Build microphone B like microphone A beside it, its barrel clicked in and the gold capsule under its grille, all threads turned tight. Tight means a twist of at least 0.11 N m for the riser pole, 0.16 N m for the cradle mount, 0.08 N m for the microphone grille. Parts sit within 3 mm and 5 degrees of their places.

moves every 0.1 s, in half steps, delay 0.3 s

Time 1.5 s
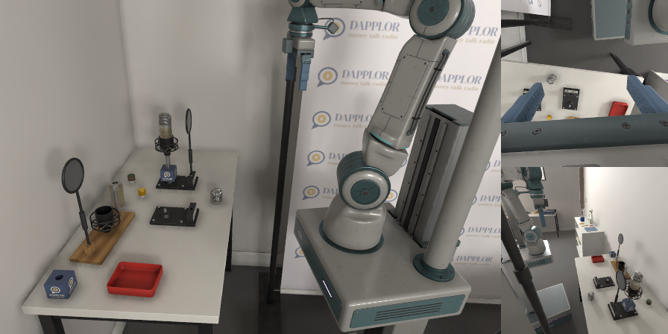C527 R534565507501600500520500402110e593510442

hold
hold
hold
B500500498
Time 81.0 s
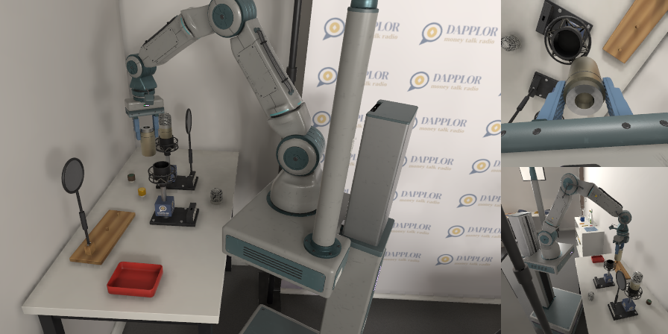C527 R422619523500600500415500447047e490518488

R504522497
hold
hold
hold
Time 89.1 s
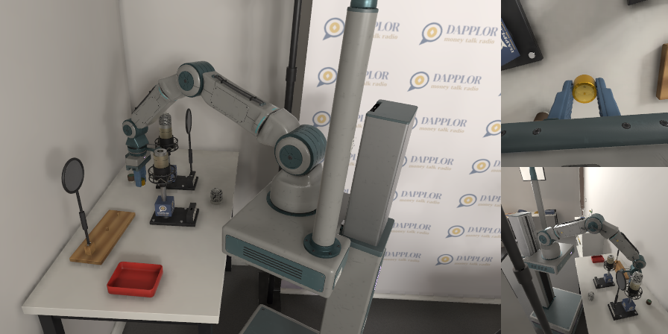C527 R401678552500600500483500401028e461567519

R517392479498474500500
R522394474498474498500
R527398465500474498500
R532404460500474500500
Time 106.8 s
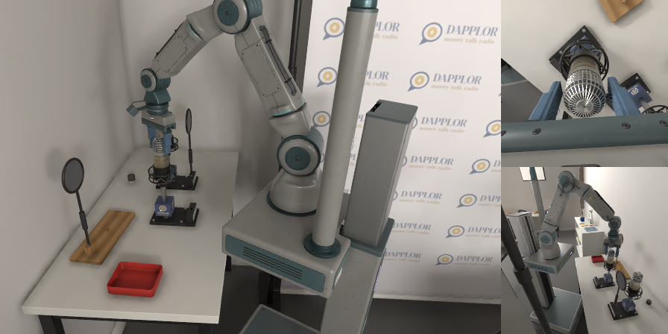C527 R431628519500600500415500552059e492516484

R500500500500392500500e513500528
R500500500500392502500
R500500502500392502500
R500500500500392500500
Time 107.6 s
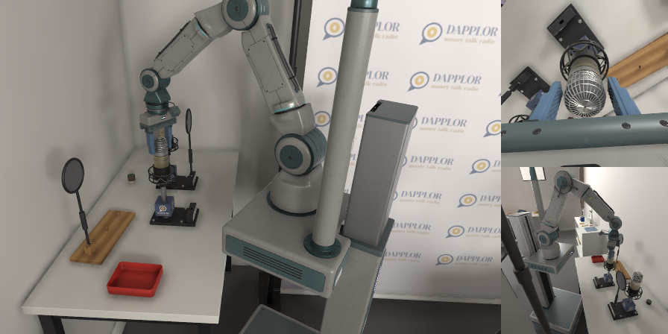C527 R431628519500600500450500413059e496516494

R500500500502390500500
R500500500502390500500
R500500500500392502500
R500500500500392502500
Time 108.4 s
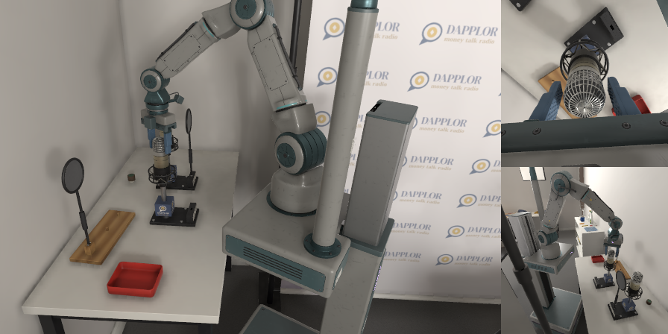C527 R431628519500600500588500453059e500518504

R500500500500392502500
R500500500500392500500e515516540
R500500500500392500500
R500500502500394502500
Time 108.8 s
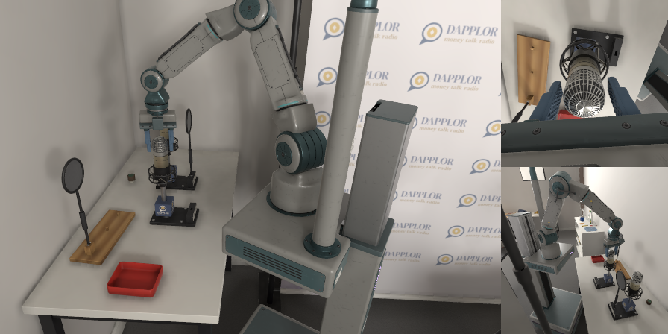C527 R431628519500600500595500530059e503519510

R500500500500410502500
R500500500500434500500
R500500500500464500500
hold
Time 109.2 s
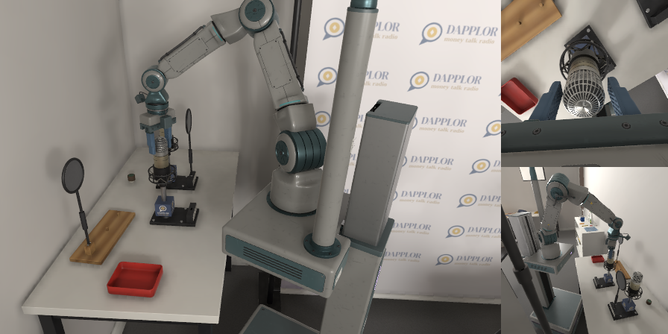C527 R431628519500600500547500588059e505523518

hold
R500500500500500500481
hold
hold
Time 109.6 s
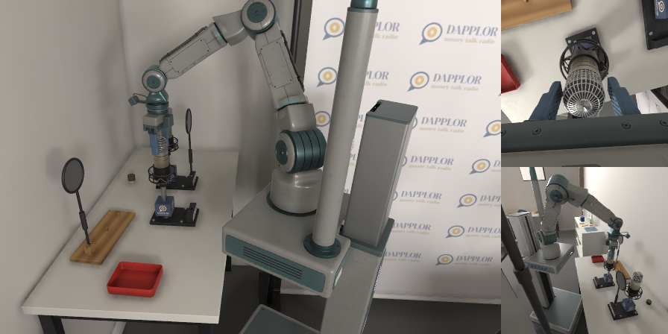C527 R431628519500600500526500597059e507525521

hold
R500500500500504500500
R500500500500526500500
R500500500500550500500
R500500500500578498500
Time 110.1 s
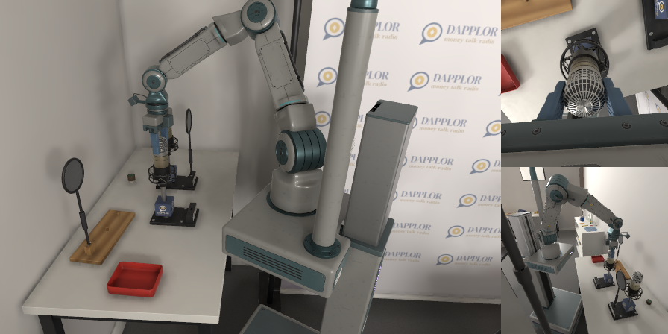C527 R431628519500600500525500597047e506525521

R500500500500598498500
R500500500500606500500
R500500500500608500500
R500500502500608498500
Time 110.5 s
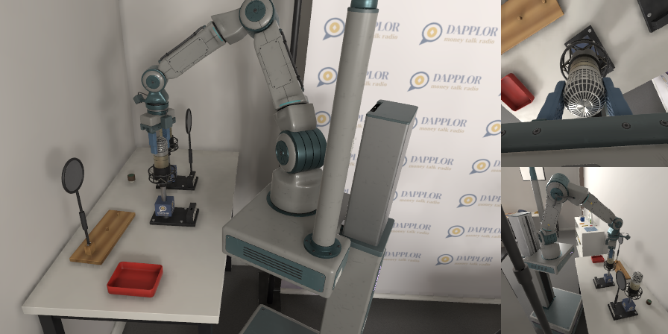C527 R431628519500600500557500582047e505523518

R500500502500608498500
R500500500500608498500
R502500500500608498500
R502500500500608498500
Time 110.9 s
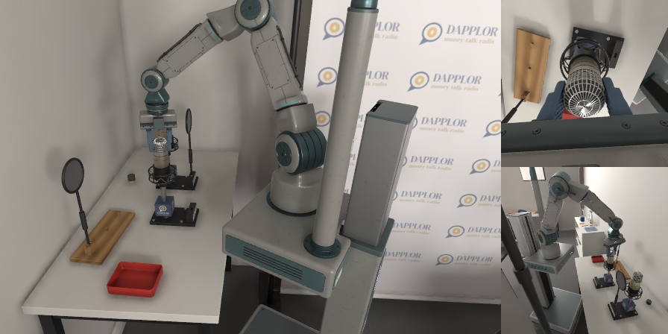C527 R431628519500600500598500518047e503520510

R502500500500608498500
R500502500500610498500
R500502500500610498500
R502502500500608498500
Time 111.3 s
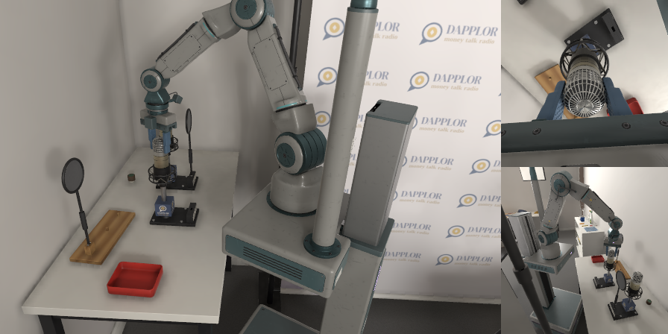C527 R431628519499600500582500442047e500518504

R502502500498608498500
R502502500498608498500
R502502500500608498500
R502502500500608498500
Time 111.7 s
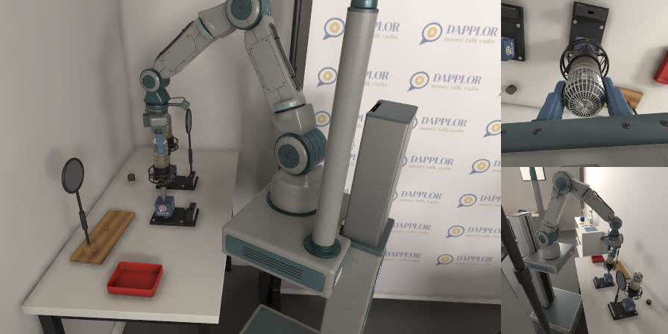C527 R431628519500600500515500401047e498516498

R502502500498608500500
R500502500498608500500
R500502500498608498500
R500502500498608498500
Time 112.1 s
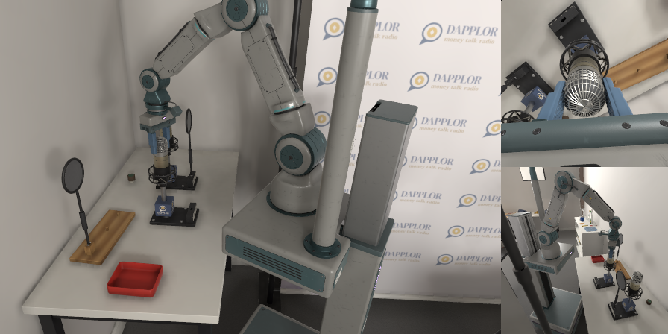C527 R431628519500600500440500420047e496516493

R500502500500610500500
R500502500500610500500e493500483
R500502500500608500500
R500502500500608500500
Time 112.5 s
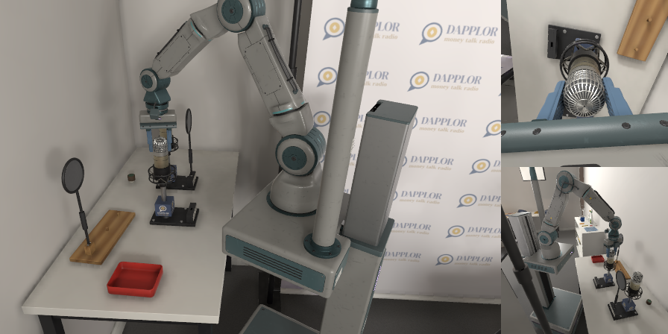C527 R431628519500600499401500487047e493516488

R500502498500608500500
R500502500500608500500
R500502500500608500500
R500502500500608500500
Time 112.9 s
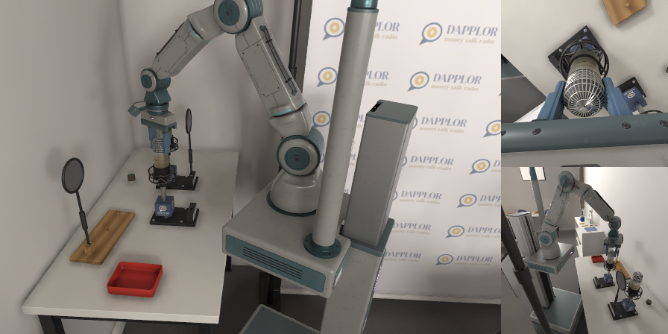C527 R431628519500600500422500562047e492516484

R500502500500606500500
R500502500500590500500
R500502500500566500500
R500502500500536500500
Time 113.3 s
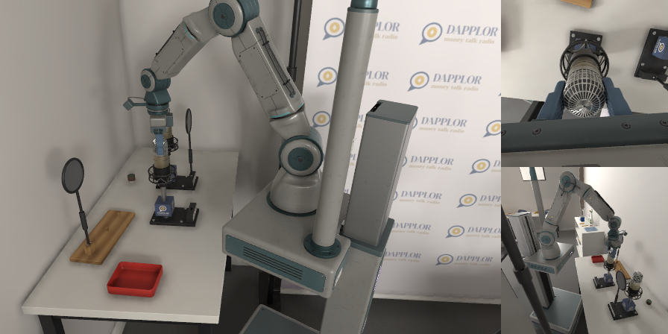C527 R431628519500600500489500599047e489517479

hold
R500502500500502500500
hold
R500502500500498500512
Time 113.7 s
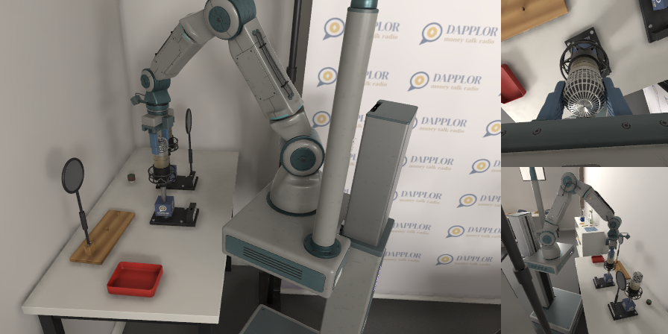C527 R431628519500600500538500592047e487517476

hold
hold
R500498500500500500500
R500498500500496500500
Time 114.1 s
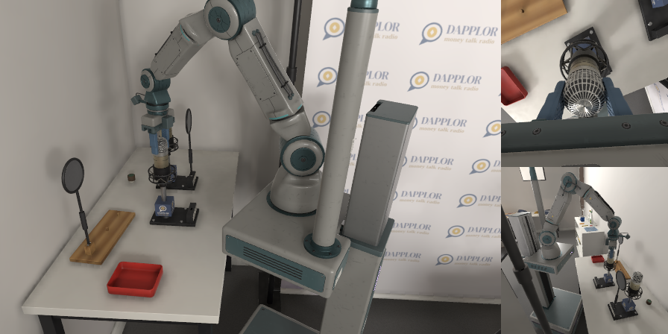C527 R431628519500600500540500592058e487517476

R500500502500476500500
R500500502500450500500
R500498500500422500500
R500498500500402500500
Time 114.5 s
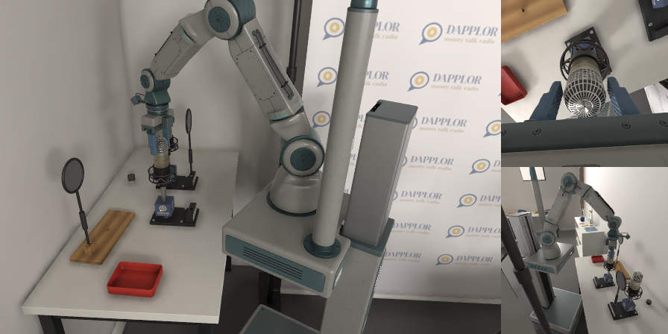C527 R431628519500600500538500592059e487517476

R500498500500394500500
R498498500500392502500
R500500500500392502500
R500500500500392500500
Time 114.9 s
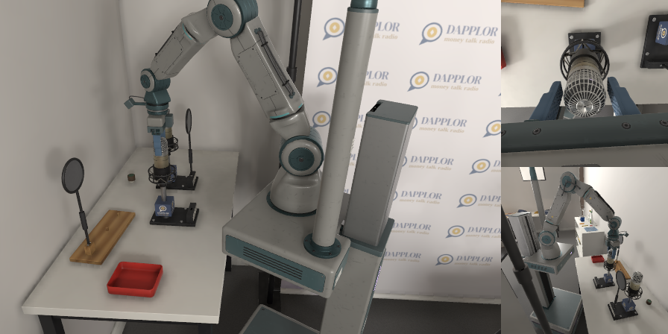C527 R431628519500600500487500599059e489517479

R500500500500392500500
R500500500500392500500
R502500500502392500500
R500500500500390502500
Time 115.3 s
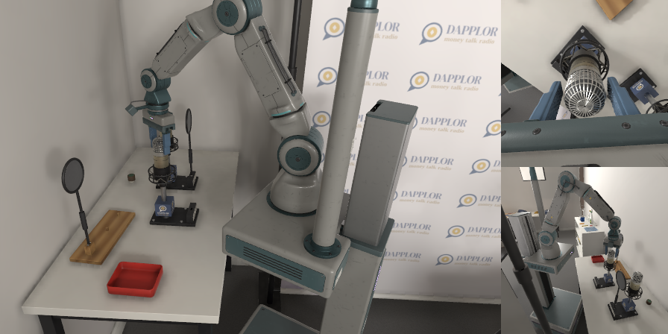C527 R431628519500600500420500560059e491516484

R500500500500390500500
R500500502500392500500e513500528
R500500500500392500500
R500500500500392502500
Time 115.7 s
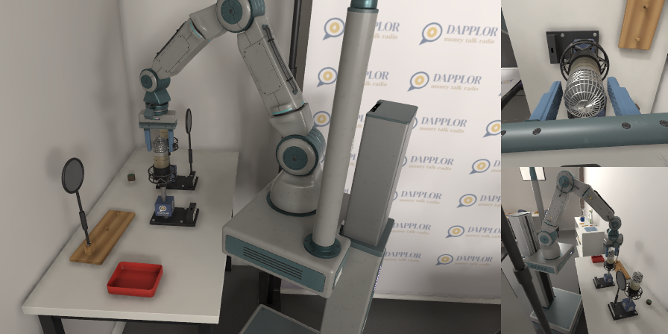C527 R431628519500600500401500485059e494516488

R500500500500392502500
R500500500500392500500
R500500500500392500500
R500500500500392500500
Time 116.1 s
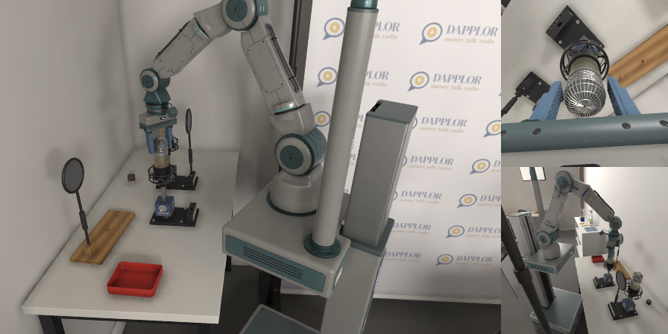C527 R431628519500600500434500425059e496516494

R502500500502392502500
R500500500500390502500
R500500500500390500500
R500500502500392500500
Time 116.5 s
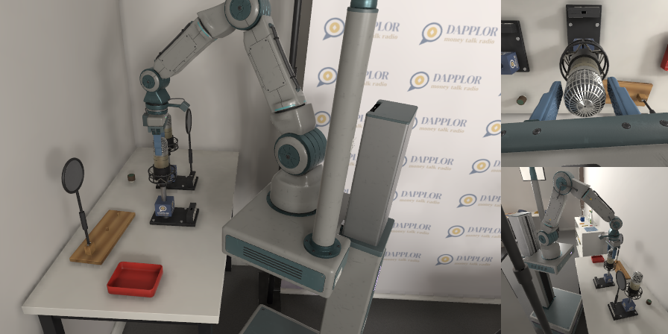C527 R431628519500600500517499402059e498517499

R500500500500392502500
R500500500500392502500
R500500500500392500500
R500500500500392500500
